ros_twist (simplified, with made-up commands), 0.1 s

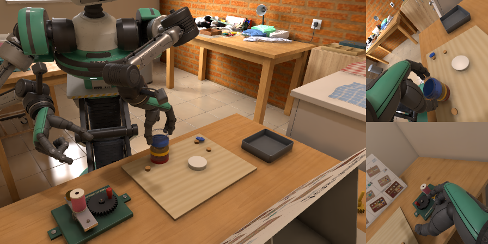R 608 -77 112, 43 80 -42, 83 -53 -16, 47, tips 15 5 124, 15 89 125, 6 44 74, -10 40 66, -22 39 60. L 559 131 89, -2 0 -100, 56 -83 -1, 58, tips 15 -10 124, 24 -83 125, 6 -83 125, -10 -40 60, -22 -40 54. Base. Camera 1195 -14 478, -84 28 -47, 30 95 4

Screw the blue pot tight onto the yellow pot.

right_twist: {linear: {x: 0.000, y: 0.000, z: 0.000}, angular: {x: 0.00, y: 0.00, z: 0.00}}
right_gripper: {position: 0.047}
right_thumb: {thumb_x: 0.000, thumb_y: 0.000, thumb_z: 0.000}
right_index: {index_x: 0.000, index_y: 0.000, index_z: 0.000}
right_middle: {middle_x: 0.000, middle_y: 0.000, middle_z: 0.000}
right_ring: {ring_x: 0.000, ring_y: 0.000, ring_z: 0.000}
right_little: {little_x: 0.000, little_y: 0.000, little_z: 0.000}
left_twist: {linear: {x: 0.003, y: -0.001, z: -0.024}, angular: {x: 0.00, y: 0.00, z: 0.00}}
left_gripper: {position: 0.056}
left_thumb: {thumb_x: 0.000, thumb_y: 0.000, thumb_z: 0.000}
left_index: {index_x: 0.000, index_y: 0.000, index_z: 0.000}
left_middle: {middle_x: 0.000, middle_y: 0.015, middle_z: 0.000}
left_ring: {ring_x: 0.000, ring_y: 0.002, ring_z: -0.029}
left_little: {little_x: 0.000, little_y: 0.002, little_z: -0.023}
cmd_vel: {linear: {x: 0.000, y: 0.000}, angular: {z: 0.00}}
